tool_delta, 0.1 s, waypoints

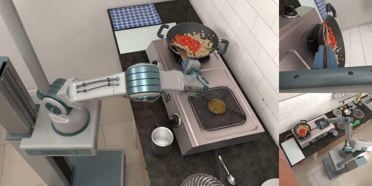R 209 866 856, -10 32 94, 26 -91 34, 5. Base. Camera 1100, 0 79 61, 100 1 0

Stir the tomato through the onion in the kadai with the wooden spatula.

R506528502512498487495 B500500500
